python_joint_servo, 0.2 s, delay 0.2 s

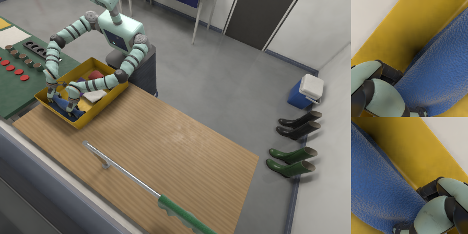R joints 88 33 -71 62 82 -78 75, 683 -95 828, -15 0 -99, 99 -2 -15, 20, tips 13 23 104, 17 55 105, 4 55 105. L joints 89 31 -72 58 84 -75 70, 688 83 829, -15 0 -99, -99 3 15, 21, tips 13 -21 105, 18 -55 105, 4 -55 105. Torso joints 177. Base. Camera 910 901 1832, -49 -19 -85, -51 86 10
right.servo_j([1.537, 0.582, -1.244, 1.076, 1.432, -1.355, 1.312])
right.gripper.move(0.020)
right.move_thumb(0.013, 0.023, 0.104)
right.move_index(0.017, 0.055, 0.105)
right.move_middle(0.004, 0.055, 0.105)
left.servo_j([1.556, 0.543, -1.255, 1.009, 1.459, -1.316, 1.224])
left.gripper.move(0.021)
left.move_thumb(0.013, -0.021, 0.105)
left.move_index(0.018, -0.055, 0.105)
left.move_middle(0.004, -0.055, 0.105)
torso.move(0.177)
base.move(0.000, 0.000, 0.000)

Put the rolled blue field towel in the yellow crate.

right.servo_j([1.530, 0.601, -1.254, 1.124, 1.378, -1.336, 1.353])
right.gripper.move(0.033)
right.move_thumb(0.013, 0.016, 0.104)
right.move_index(0.018, 0.061, 0.105)
right.move_middle(0.004, 0.060, 0.105)
left.servo_j([1.547, 0.568, -1.266, 1.069, 1.394, -1.285, 1.274])
left.gripper.move(0.032)
left.move_thumb(0.013, -0.017, 0.104)
left.move_index(0.018, -0.060, 0.105)
left.move_middle(0.004, -0.061, 0.105)
